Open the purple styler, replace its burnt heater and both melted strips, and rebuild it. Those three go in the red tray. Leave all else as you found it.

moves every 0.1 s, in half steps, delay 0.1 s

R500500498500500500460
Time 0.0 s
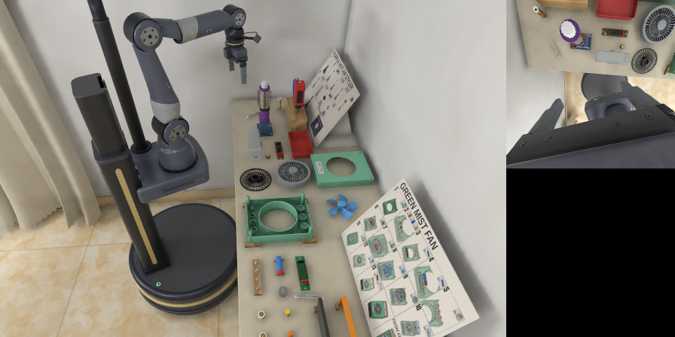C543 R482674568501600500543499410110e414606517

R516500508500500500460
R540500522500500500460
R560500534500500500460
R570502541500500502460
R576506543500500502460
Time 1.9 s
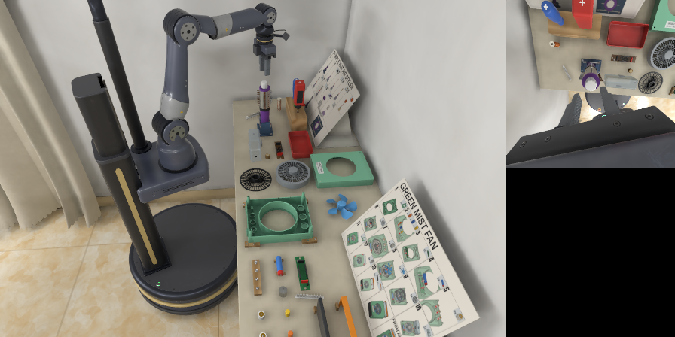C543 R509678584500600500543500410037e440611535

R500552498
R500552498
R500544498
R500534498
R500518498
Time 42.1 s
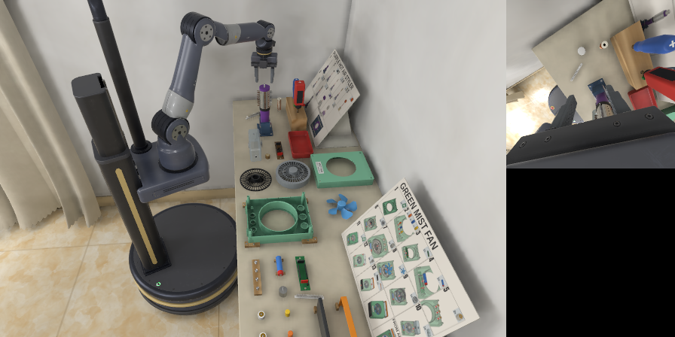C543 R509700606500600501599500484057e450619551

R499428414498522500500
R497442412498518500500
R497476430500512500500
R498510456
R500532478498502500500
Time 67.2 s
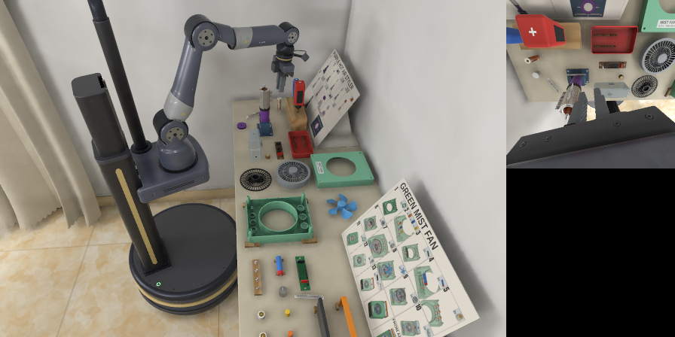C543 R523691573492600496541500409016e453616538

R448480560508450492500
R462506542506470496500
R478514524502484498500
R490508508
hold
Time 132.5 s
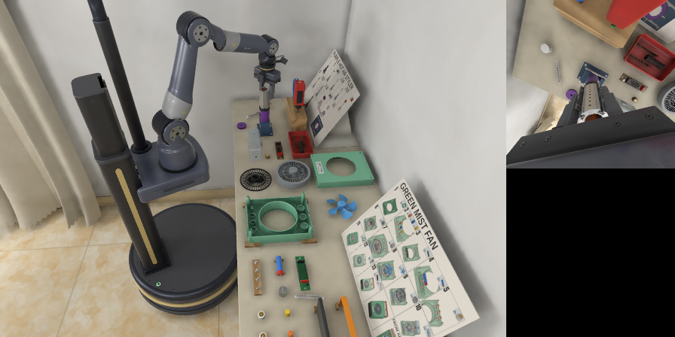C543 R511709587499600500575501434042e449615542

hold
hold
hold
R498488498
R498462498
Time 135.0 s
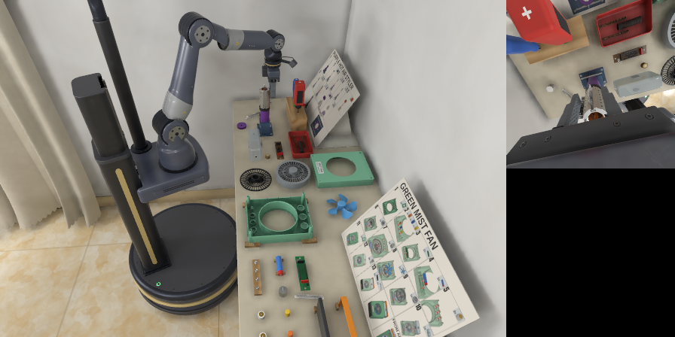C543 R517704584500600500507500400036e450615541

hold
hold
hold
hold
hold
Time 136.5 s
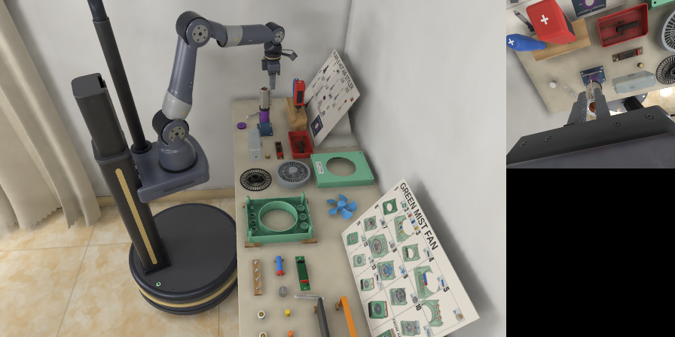C543 R517695585500600500512501401017e449614540

R488486510500434500500
R484492510500428500500
R484494510500426500500
R486496510502426500500
R486500510502426500500
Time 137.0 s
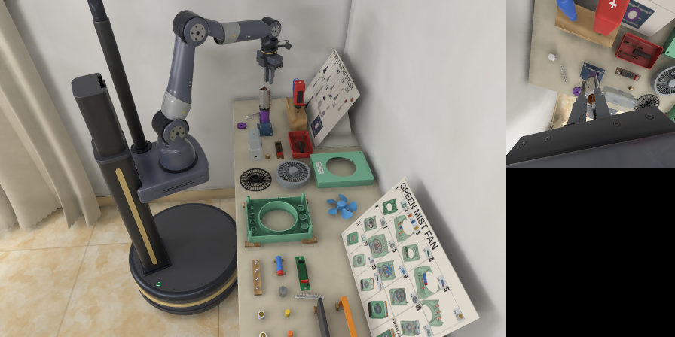C543 R513692588500600500569500428017e446614540

R484500510502426500500
R486502510500428500500
R486506510500430498500
R486512510502436500500
R488520508502450500500
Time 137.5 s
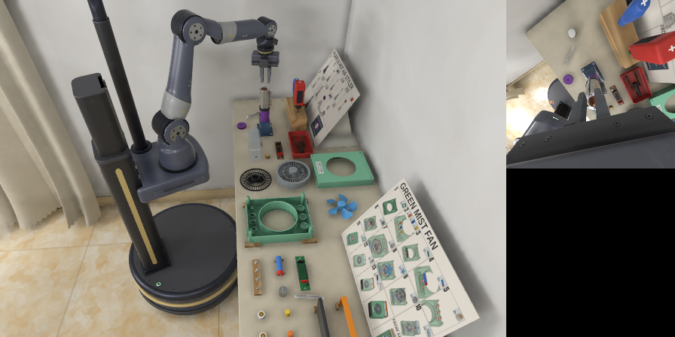C543 R509693591500600500599500489017e445613541

R494534504500474500500
R498540500
R500536498
R500526498
R498512498
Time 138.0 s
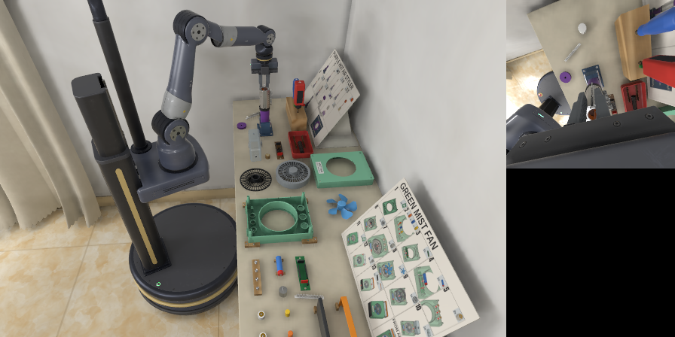C543 R508703592500600500600500507017e446614543

hold
R500498498
hold
hold
R500498498500500500483
hold
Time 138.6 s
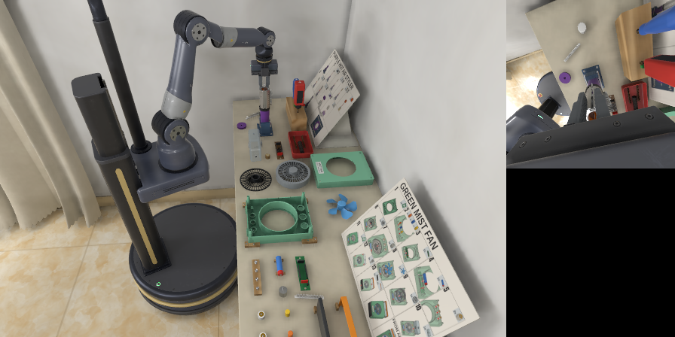C543 R508704592500600500600500507017e446614543

hold
hold
hold
hold
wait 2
R498500498500500500511
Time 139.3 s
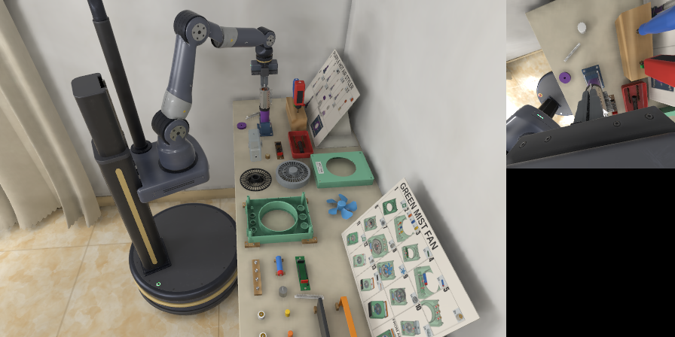C543 R508703592500600500600500507002e447615543

hold
hold
R500498498
R500486498
R500458498
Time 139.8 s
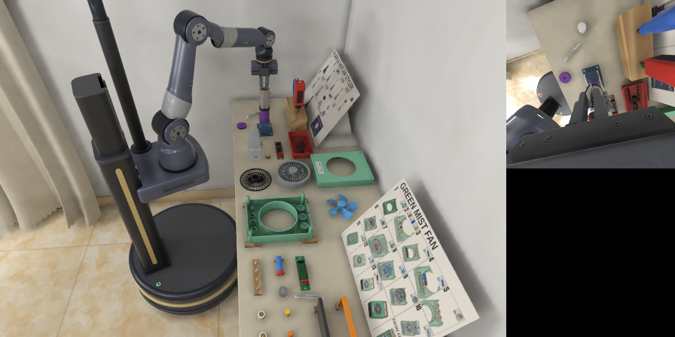C543 R508703592500600500600501507013e446614543

R500442502
R500454512500506500500
R500486526496516500500
R500524542492528500500
R498552554488544502500
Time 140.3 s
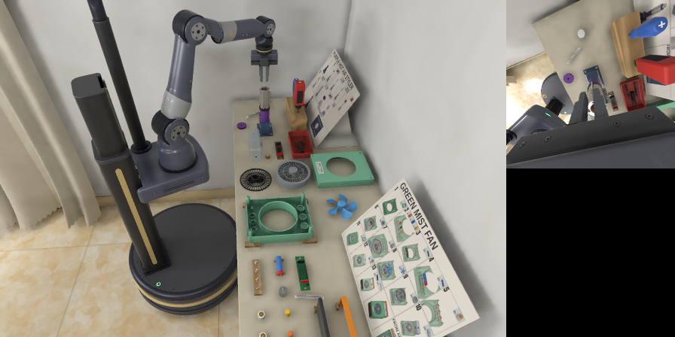C543 R508695596500600498600500498013e446614543

R496568556484558504500
R496574552482566506500
R494578546482570508500
R490580542484570510500
R488586540486568510500
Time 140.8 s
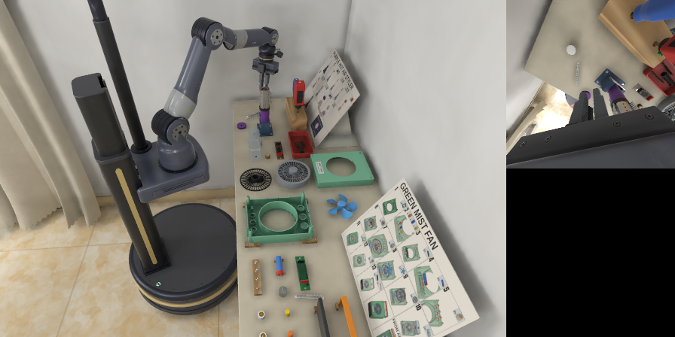C543 R507715611489598485582501443013e457627561

R488586534488558510500
R486576520494540508500
R486558508498522504500
R492528500500510502500
hold
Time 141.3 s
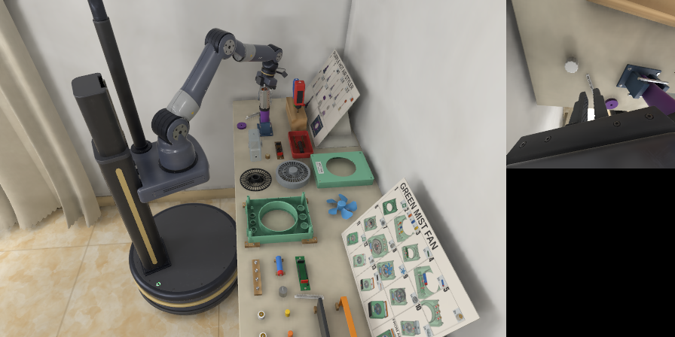C543 R504735618475596484553500415013e466641572

hold
R500498498
R496504496
R484520490
R474532484
R472536482
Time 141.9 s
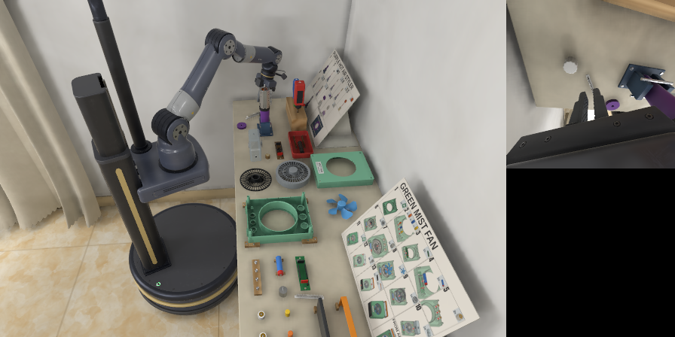C543 R503737617475596485553500415013e466641572

R474538484
R480538488
R488534492
R492526494
R494518494
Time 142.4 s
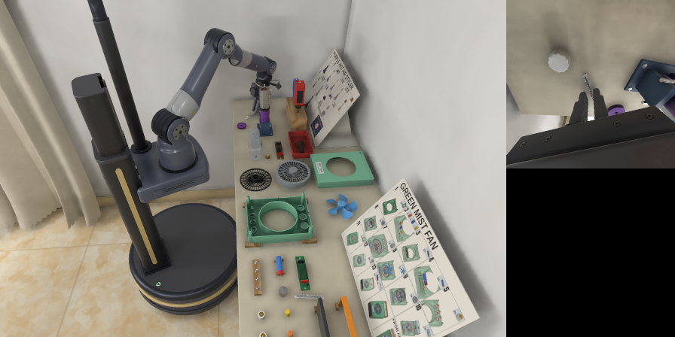C543 R497748614475596485553500415013e465641573

hold
hold
R500498498
hold
R500498498500500500487
hold
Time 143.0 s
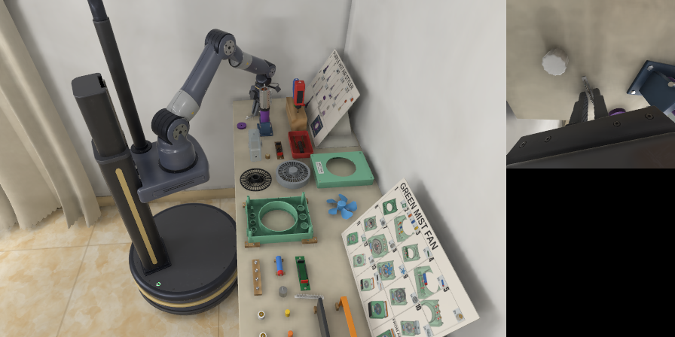C543 R496751614475596485553500415013e466642573

hold
hold
hold
hold
R498456498
R500412498502500498500
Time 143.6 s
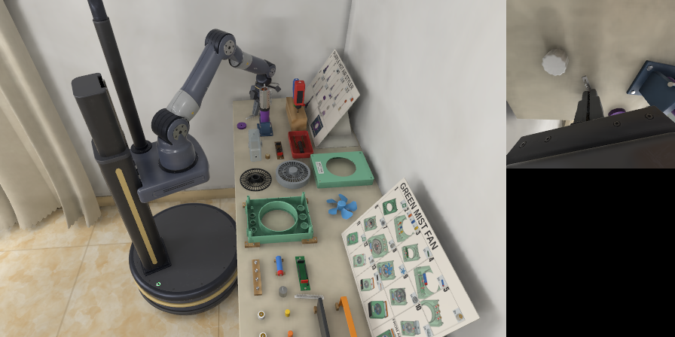C543 R496751614475596485553500415002e466642573

R502392498508506486500
R504398496516510472500
R506400490522514458500
R508404486526520446500
R508406482527522438500
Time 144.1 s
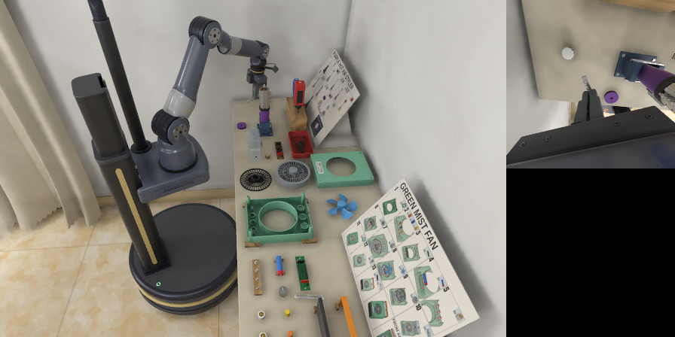C543 R498725613494600497547500412002e452624560

R508412476525520436500
R508418470523520436500
R508426466520520440500
R506432464516518444500
R504434460514518444500
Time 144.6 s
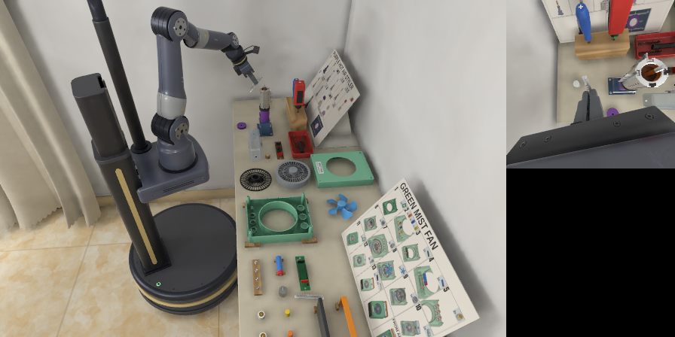C543 R500701606552584515528500404002e429609537

R502432450512518444500
R502430440510520442500
R503438428508518444500
R505452422506514452500
R514486442504510468500
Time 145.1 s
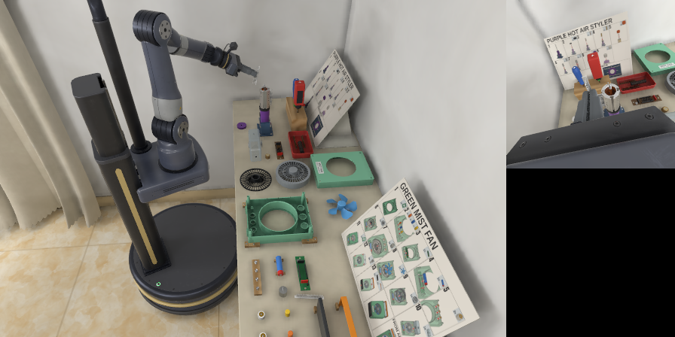C543 R499683592589545511512499401002e419606524

R518512468502508482500
R514516486500504492500
hold
hold
hold
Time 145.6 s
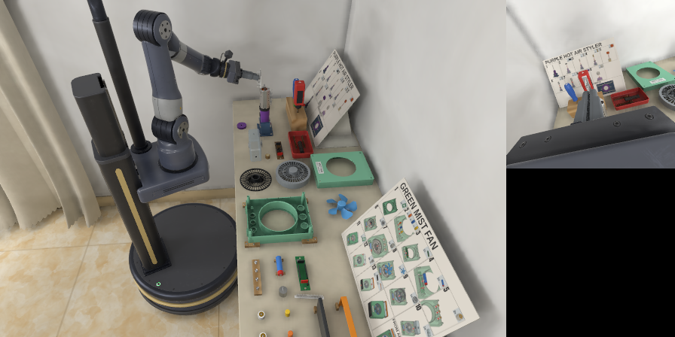C543 R502683583595529507507500400002e420607525

hold
hold
R502500498
hold
R502500498
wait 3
R498502500500502500500
R498506502
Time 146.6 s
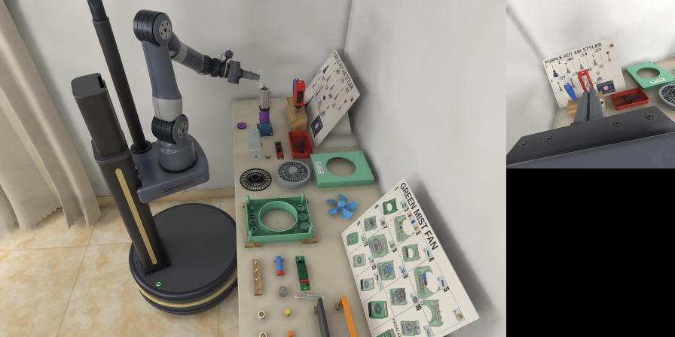C543 R502683583595529506507500400002e420607525

R498506504500502500500
R498504504
R498506502
R500510498
R500512498
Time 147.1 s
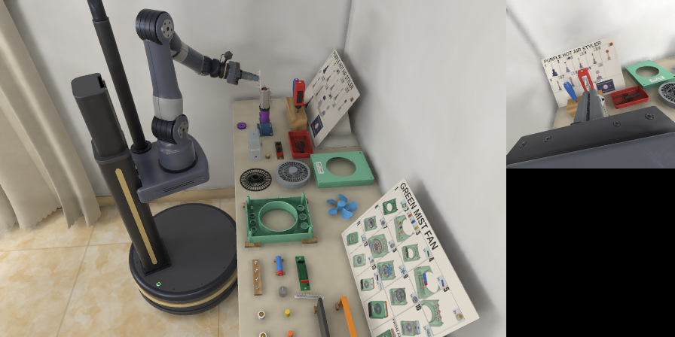C543 R502685584595529505506500400002e421607528

R500510498
hold
R500502498
hold
hold
R500522498
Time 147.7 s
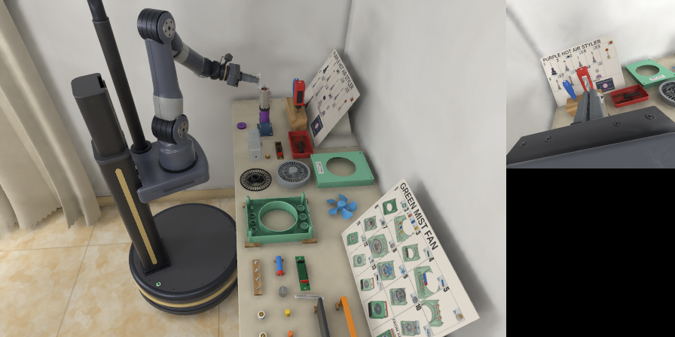C543 R502687584595529505506500400002e422607529

R500544498
R502550500
R502550500
R500552498
R500548498
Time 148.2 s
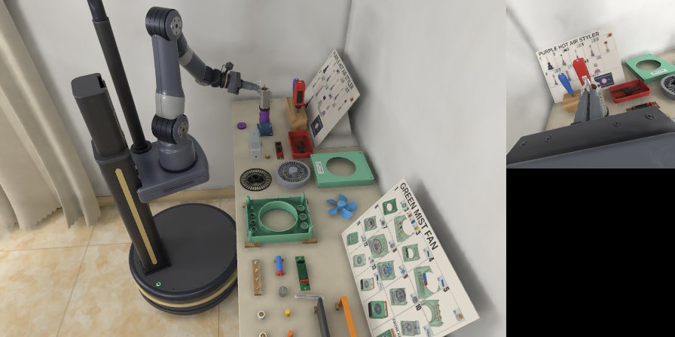C543 R502698584595530505506500400002e426609540

R500538498
R500528498
R500514498
hold
hold
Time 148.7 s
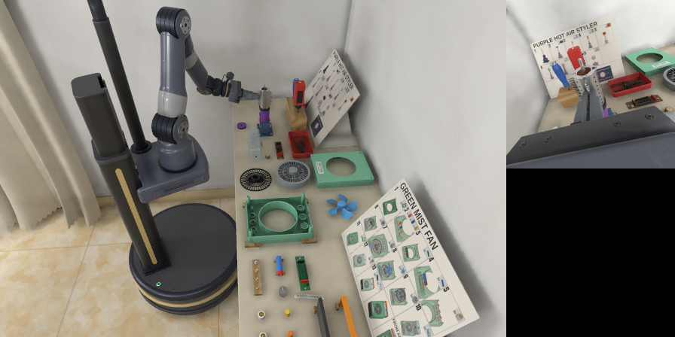C543 R502707584595530505506500400002e431613549

R500498498500502500511
hold
hold
R500500498
R496498498
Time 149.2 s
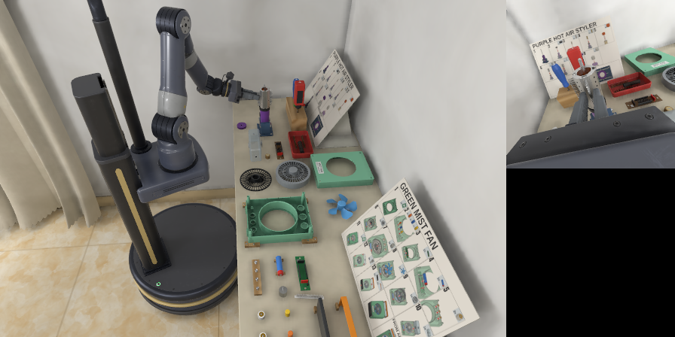C543 R502707584595530504505500400013e431613549

R472492496
R452484492
R460478480
R478478460500504502500
R497474434500510506500
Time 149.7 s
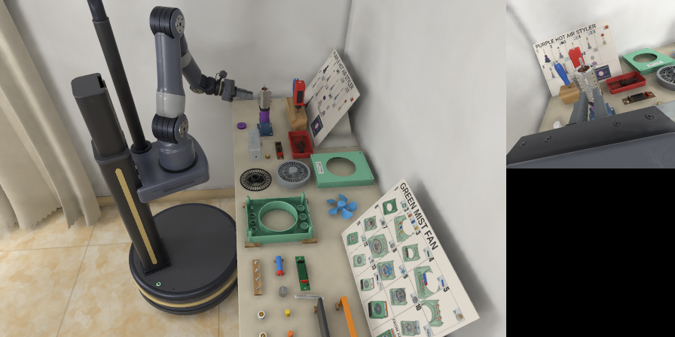C543 R494704582595530505505500400013e426610545

R511472412500514508500
R521472402502516510500
R527472402502520512500
R529472400502524514500
R529474400502528516500
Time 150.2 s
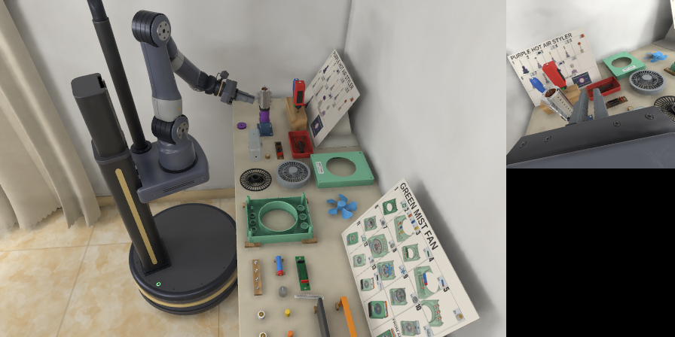C543 R498696559592537492492500400013e418606521

R529476400502530518500
R531476402504532518500
R531476402506534518500
R533476400508534518500
R533478402508536518500
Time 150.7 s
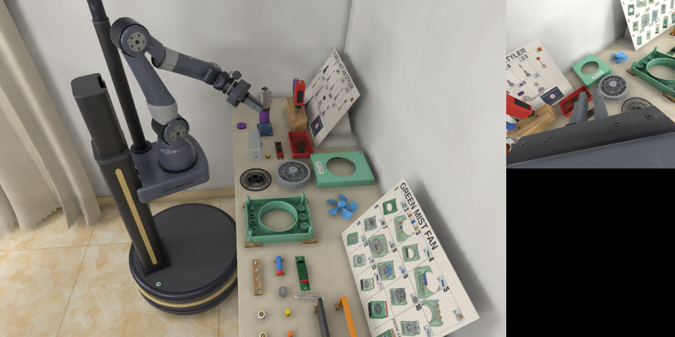C543 R506690532580552469464500407013e405608511

R533476402510538518500
R533478404510536518500
R535478402512536518500
R535478404514538516500
R533478408514536516500
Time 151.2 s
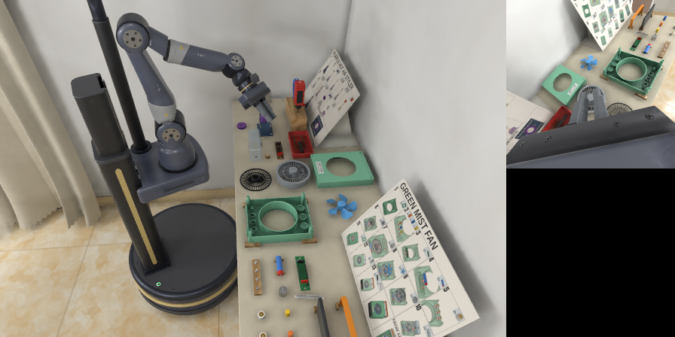C543 R515683504556568453435500424013e408607518

R535478406514534514500
R537478406514532512500
R537478406514532510500
R537480408512528508500
R537480410512524508500
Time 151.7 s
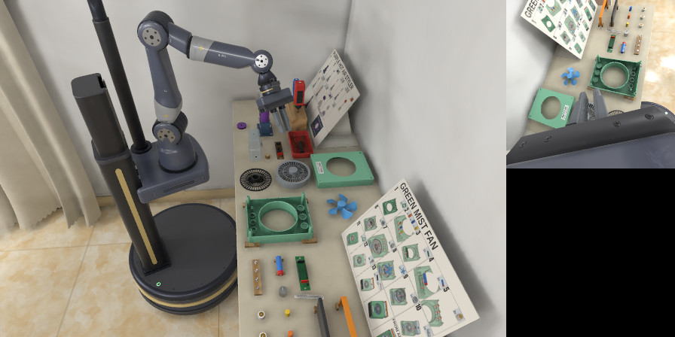C543 R525677478531581450414500448013e426607518

R539478408512524506500
R541480408508520504500
R539484414506516502500
R531488428504510502500
R522494448502506500500
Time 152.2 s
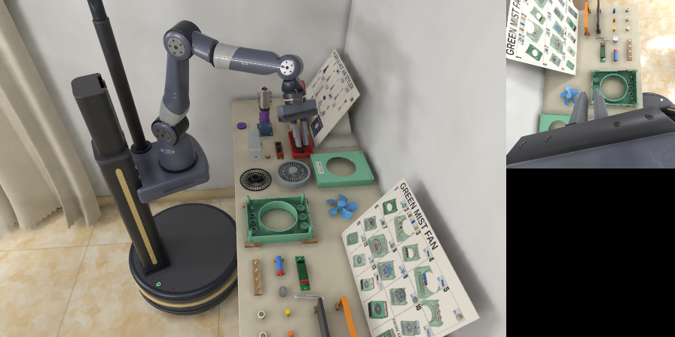C543 R536672453516587454406500467013e447612509

R512498472
hold
hold
R498498502500500500500
hold
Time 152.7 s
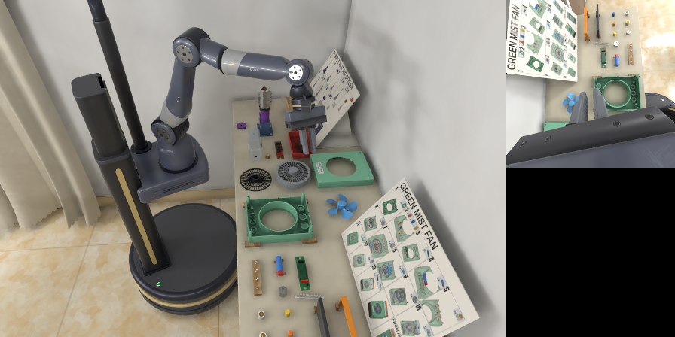C543 R539672446515588454405500470013e452615505

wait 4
R498498502
hold
hold
hold
B499497500
B496489500
B491478500
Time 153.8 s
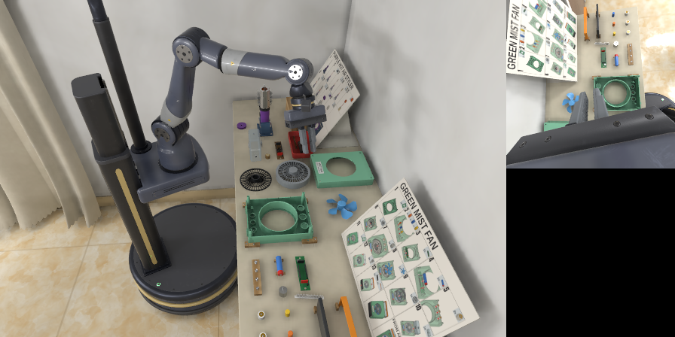C543 R539671446515588454405500470013e452615505

B487467500
B483458500
B480451500
B478444500
B477442500
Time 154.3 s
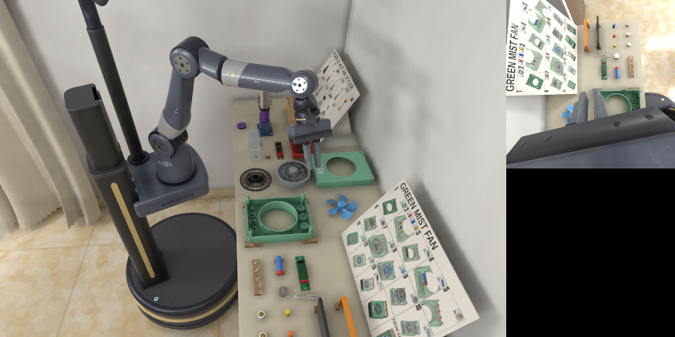C543 R540671425515588454405500470013e453615484

B476442500
B477444500
B480448500
B482455500
B486464500
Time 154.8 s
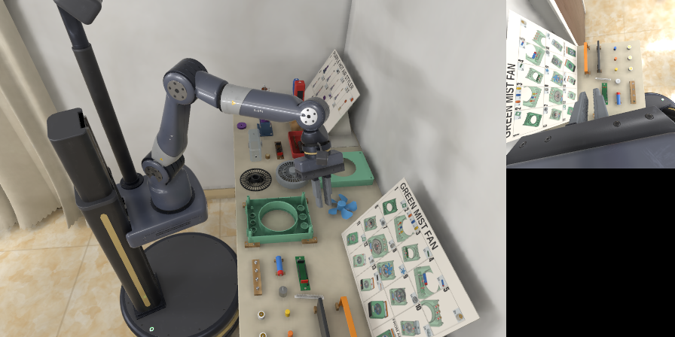C543 R542671391515588454405500470013e456615450

B490474500
B494485500
hold
hold
hold
